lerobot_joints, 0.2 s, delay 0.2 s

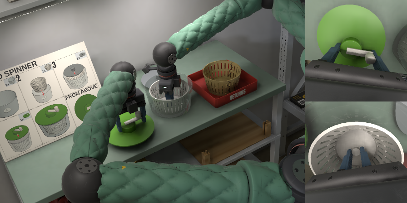R joints 108 29 -102 108 -76 82 -131, 700 3 886, 0 0 -100, 46 -89 0, 23. L joints 110 47 -104 111 103 -86 39, 721 196 907, 0 0 -100, -39 -92 0, 84. Torso joints 467. Camera -256 1076 1963, 56 -57 -60, -77 -63 -11
{"right_j1.pos": 108.2, "right_j2.pos": 28.9, "right_j3.pos": -102.5, "right_j4.pos": 108.2, "right_j5.pos": -76.4, "right_j6.pos": 81.8, "right_j7.pos": -130.9, "right_grip.pos": 21, "left_j1.pos": 110.4, "left_j2.pos": 47.4, "left_j3.pos": -103.9, "left_j4.pos": 111.1, "left_j5.pos": 102.7, "left_j6.pos": -86.3, "left_j7.pos": 39.0, "left_grip.pos": 76, "t1.pos": 466.6}

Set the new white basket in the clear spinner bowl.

{"right_j1.pos": 108.2, "right_j2.pos": 28.9, "right_j3.pos": -102.5, "right_j4.pos": 108.2, "right_j5.pos": -76.3, "right_j6.pos": 81.9, "right_j7.pos": -131.0, "right_grip.pos": 53, "left_j1.pos": 110.5, "left_j2.pos": 47.4, "left_j3.pos": -103.9, "left_j4.pos": 111.2, "left_j5.pos": 102.7, "left_j6.pos": -86.3, "left_j7.pos": 39.0, "left_grip.pos": 67, "t1.pos": 466.7}
